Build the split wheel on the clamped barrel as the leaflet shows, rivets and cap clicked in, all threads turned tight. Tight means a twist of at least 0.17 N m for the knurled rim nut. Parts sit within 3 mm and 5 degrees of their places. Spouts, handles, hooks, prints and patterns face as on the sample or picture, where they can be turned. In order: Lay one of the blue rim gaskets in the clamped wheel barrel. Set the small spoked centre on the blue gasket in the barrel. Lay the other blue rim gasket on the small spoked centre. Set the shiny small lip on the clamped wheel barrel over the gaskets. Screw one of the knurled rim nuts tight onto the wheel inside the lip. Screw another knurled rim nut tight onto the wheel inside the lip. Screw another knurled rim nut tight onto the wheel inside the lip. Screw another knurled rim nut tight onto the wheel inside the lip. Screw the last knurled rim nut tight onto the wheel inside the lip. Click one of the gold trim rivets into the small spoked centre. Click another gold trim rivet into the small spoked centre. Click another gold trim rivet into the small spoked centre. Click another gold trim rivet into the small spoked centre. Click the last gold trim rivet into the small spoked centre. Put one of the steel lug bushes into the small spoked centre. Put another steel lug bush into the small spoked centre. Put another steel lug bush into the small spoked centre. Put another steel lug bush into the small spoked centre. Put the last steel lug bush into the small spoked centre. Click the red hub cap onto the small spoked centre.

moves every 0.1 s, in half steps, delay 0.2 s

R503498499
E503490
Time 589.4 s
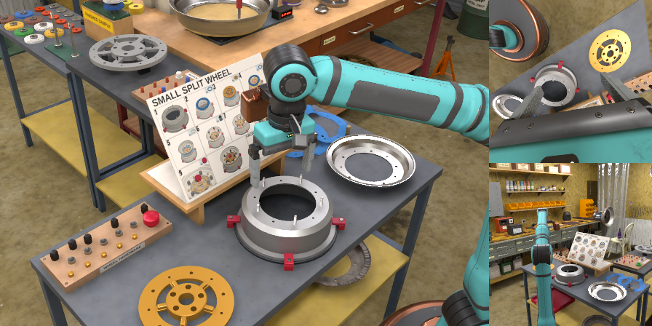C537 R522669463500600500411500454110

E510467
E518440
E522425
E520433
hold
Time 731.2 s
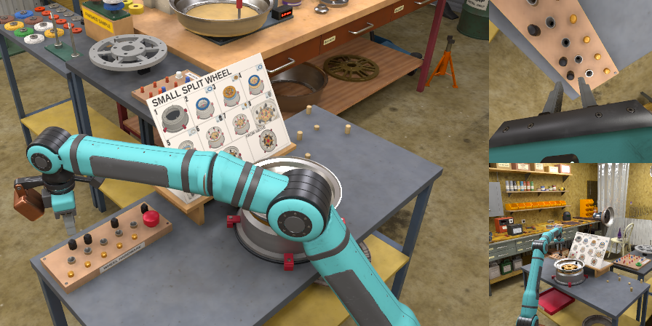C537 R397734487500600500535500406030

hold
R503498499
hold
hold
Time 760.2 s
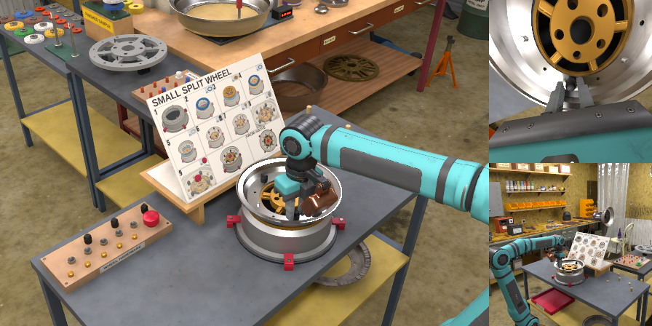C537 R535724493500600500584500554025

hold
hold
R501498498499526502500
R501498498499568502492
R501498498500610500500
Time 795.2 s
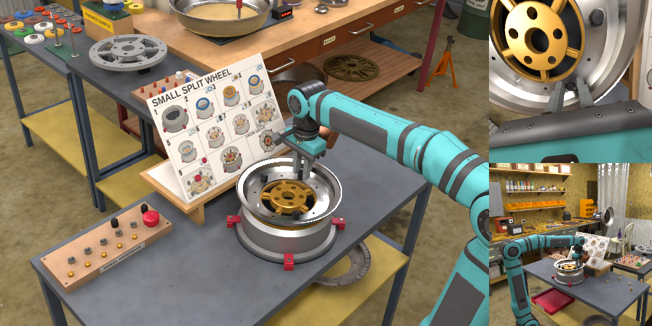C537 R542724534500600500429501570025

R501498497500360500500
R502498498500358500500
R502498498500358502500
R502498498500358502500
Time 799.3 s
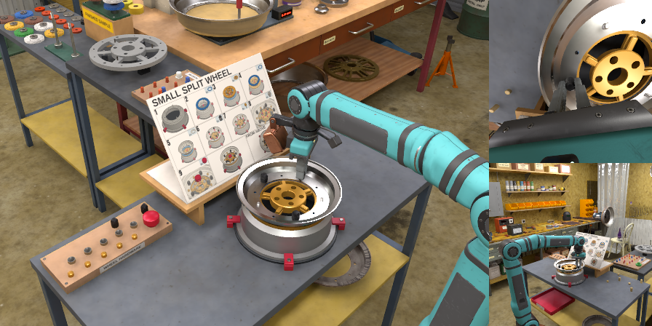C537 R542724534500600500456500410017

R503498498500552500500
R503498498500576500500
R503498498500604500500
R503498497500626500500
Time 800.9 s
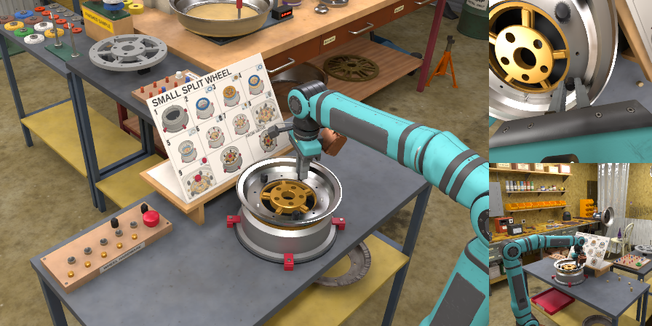C537 R542724534500600500488500599017

hold
hold
hold
hold
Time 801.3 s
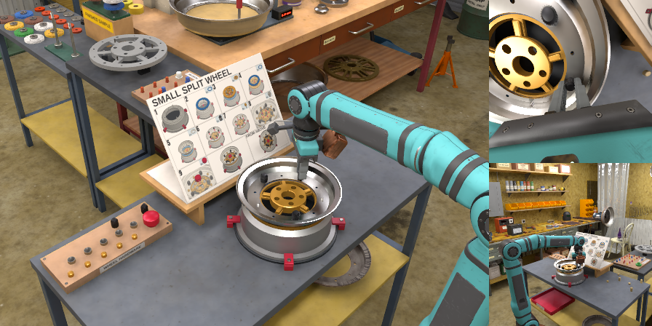C537 R542724534500600500482500598017

R500498498500512500500
R500498498500524500500
R500498498500536500500
R500498498500538500500
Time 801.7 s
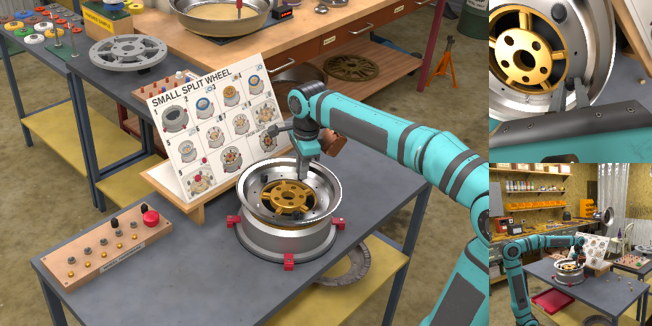C537 R542724534500600500480500598016

R502498498500530500500
hold
hold
hold
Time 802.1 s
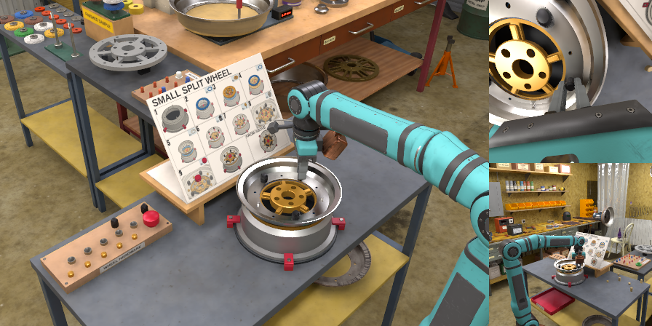C537 R542724534500600500496500600016

hold
R500498498500502500510
hold
hold
hold
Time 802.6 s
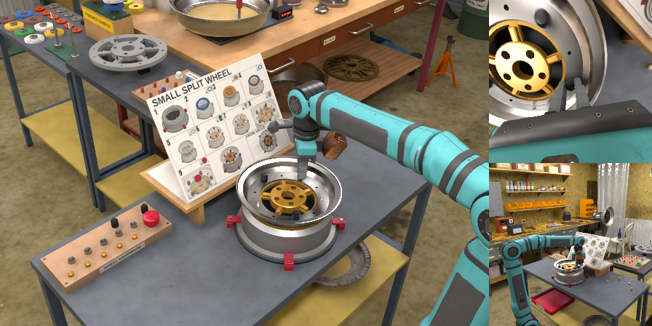C537 R542724534500600500497500600026

R500486498
R496466496
R482442486500496500500
R461424471500488500500
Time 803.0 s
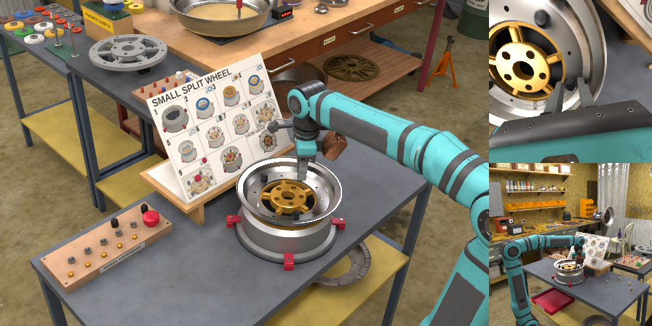C537 R542723534500600500498500600026

R431422452500468500500
R403432434500444500500
R382452422500420500500
R372470414500406502500
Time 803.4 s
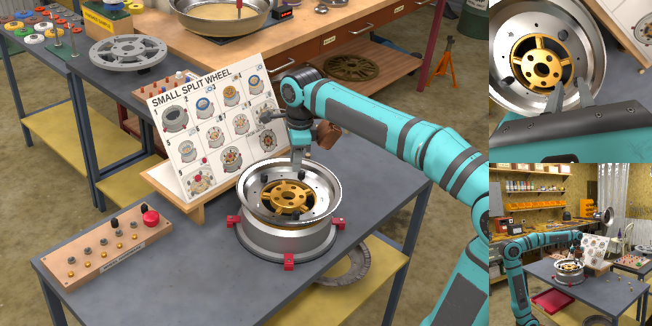C537 R533711528501600500484500599026

R369486413499400502500
R368492412499398502500
R367498411499398502500
R366500415499396502500
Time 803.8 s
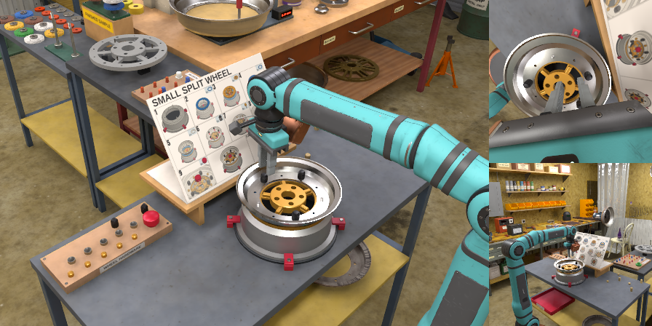C537 R515707517501600501442500581026

R364502418499396501503
R360502425498396501500
R357504433498396501500
R354506443498398501500
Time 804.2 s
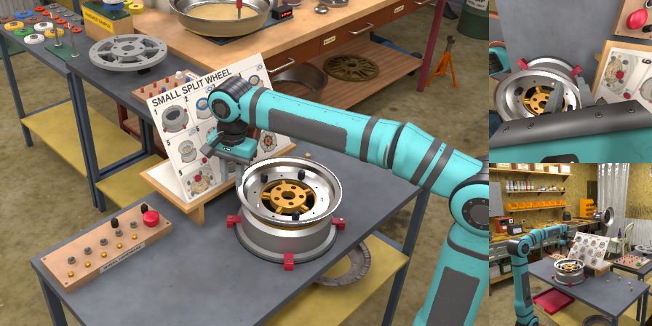C537 R490707502501600501405500530029

R351510453498398500500
R350512466498398502500
R347516481500396502500
R347518499499396502500
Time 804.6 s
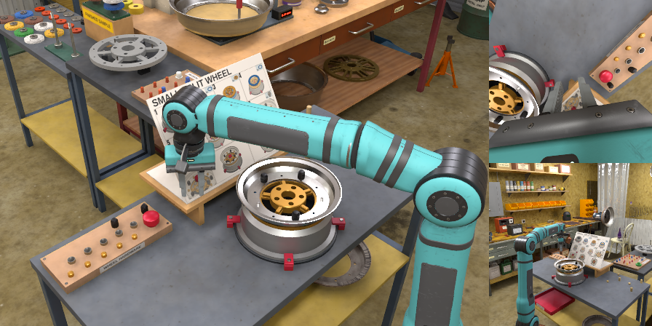C537 R466709493501600500404501473029

R350524517499396502500
R353528538499398502500
R361540552499398502500
R373556558498398501500
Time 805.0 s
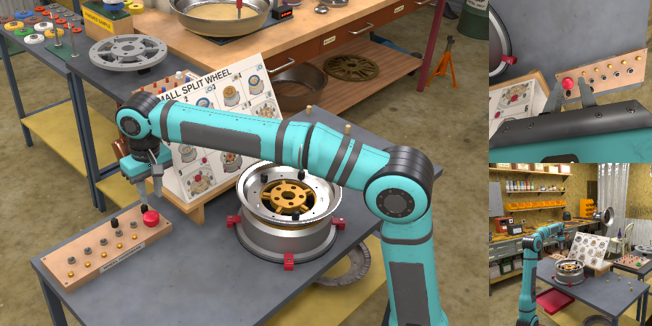C537 R442712495501600500434501425029

R392578554498406501500
R417602545501416502500
R446606529501438502500
R473596517500460502500
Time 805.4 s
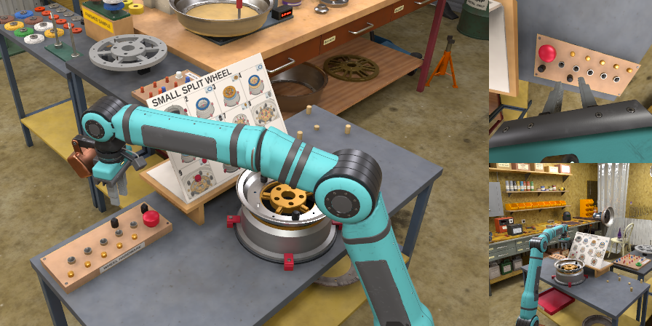C537 R422723504501600500482500402029

R489568507
R498538502
hold
hold
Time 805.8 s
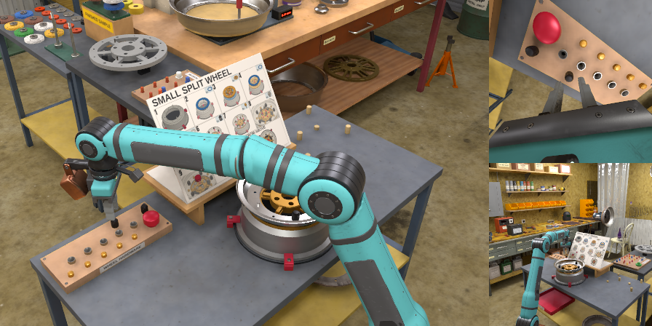C537 R419736506500600500499500400029

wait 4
R504496500
hold
hold
R504508502
R504522504
R504534504
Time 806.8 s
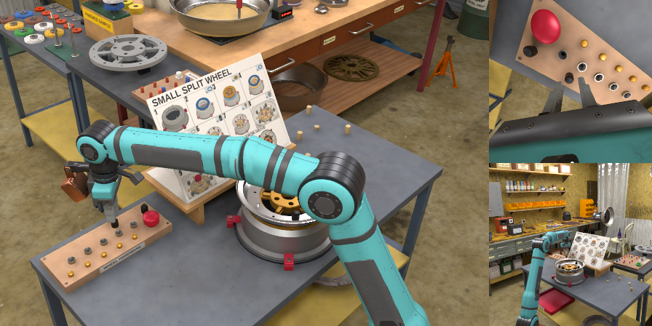C537 R419738506500600500499500400029

R502536502
R504526500
hold
hold
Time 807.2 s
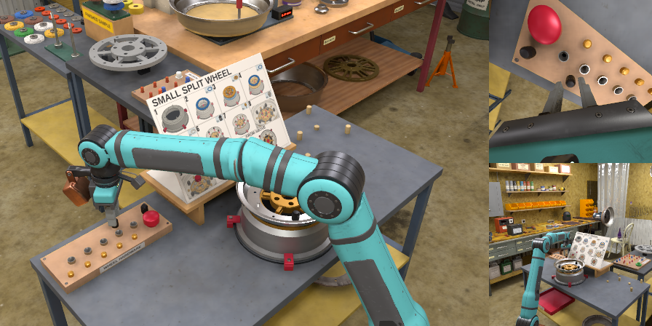C537 R419743507500600500499500400029

hold
R502496500500500500481
hold
hold
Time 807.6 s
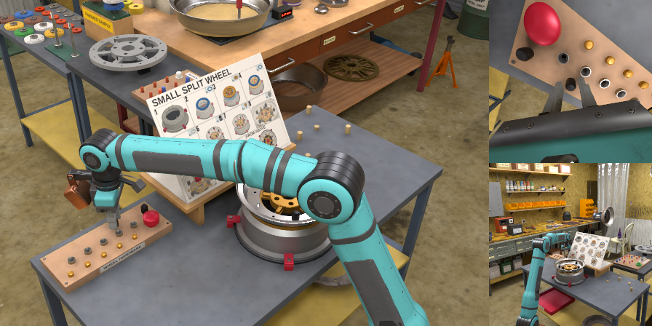C537 R419744507500600500499500400029

hold
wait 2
R502474498500498500500
R504446498500492500500
R510408498500476500500
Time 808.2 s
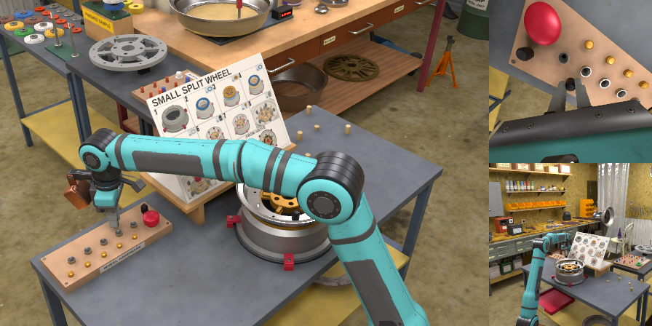C537 R419744507500600500499500400018

R520382498500456500500
R536372499500438500500
R554376499500428500500
R578390498500422500500
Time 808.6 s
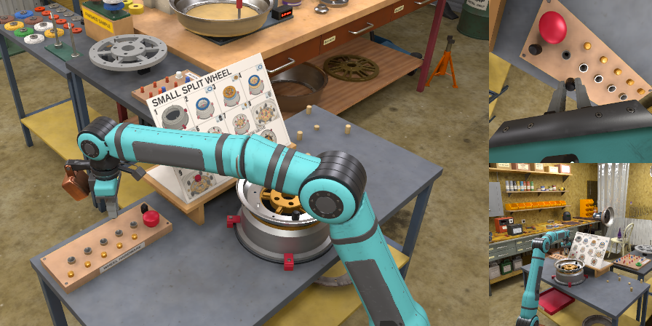C537 R420730506500600500514500401018

R599404498500418500500
R623424498500412500500
R640442497500408500500
R657460497500402500500
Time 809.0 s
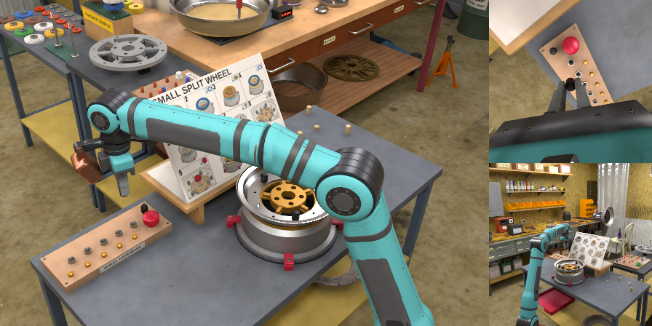C537 R432713506500600500555500416018

R665474496500398500500
R673484497500394500500
R676488498502394499500
R677490498501394497500
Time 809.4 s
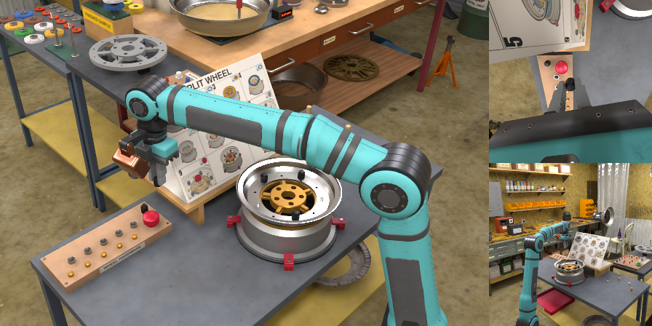C537 R457707506499600500590501457018

R678492497502394498500
R674502497500394498500
R669512497500398498500
R650532498500410498500
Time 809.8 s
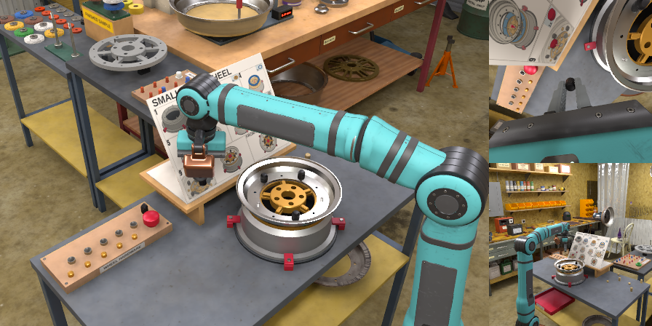C537 R481706506499600500600501508018

R626552497501426498500
R585566499501450498500
R550568498501470498500
R523548500
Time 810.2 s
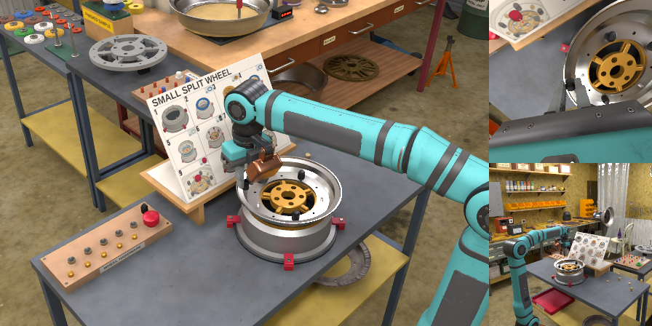C537 R508712505499600500580501560018

hold
hold
hold
hold
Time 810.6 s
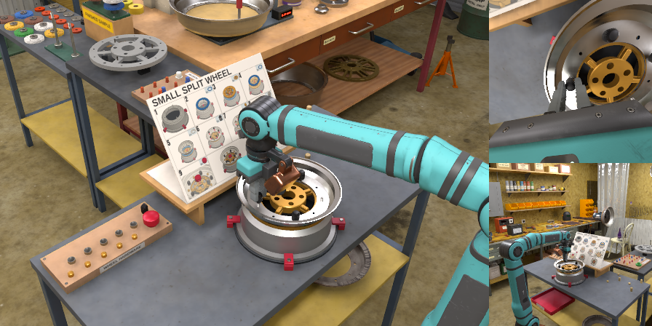C537 R513720506500600500574500567018

R501498499
R501500499
R501504499
R503508497
R503512497
R503512497
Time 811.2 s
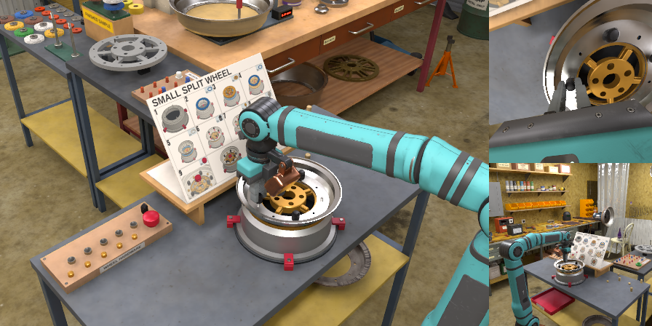C537 R513720505500600500574500567018

R501514499
R501514499
hold
R501498499
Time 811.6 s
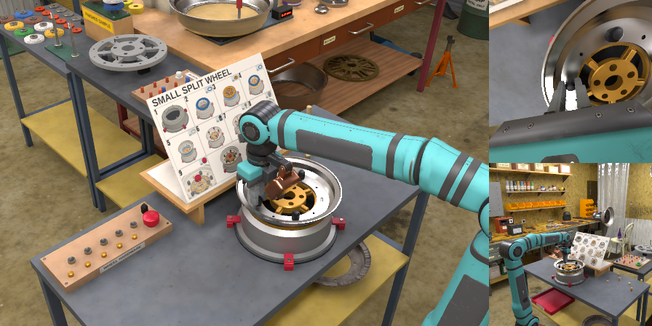C537 R513722505500600501574500567018

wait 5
R503498500500546500500
R503498500499592501500
R504498498499632502500
R503498499500646500500
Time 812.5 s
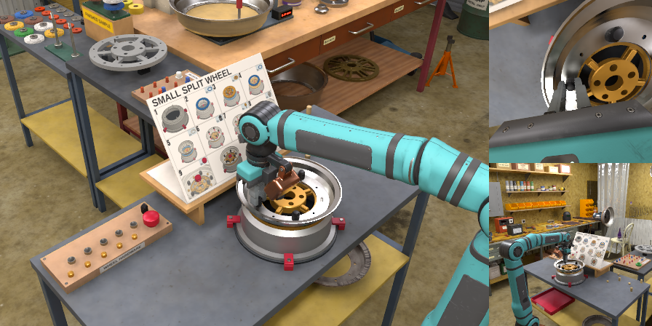C537 R513722505500600501581500559018

R503498499500650500500
R504498499500650500500
R504498498500650502500
R503498497501648502500
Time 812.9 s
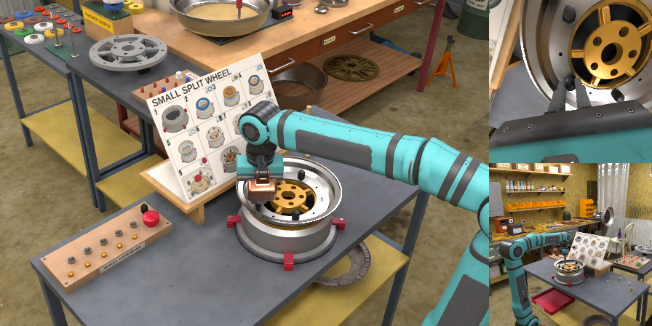C537 R513722505500600500599500483018

R504498498500648500500
R503498497500650500500
R503498497500650500500
R504498497500650500500
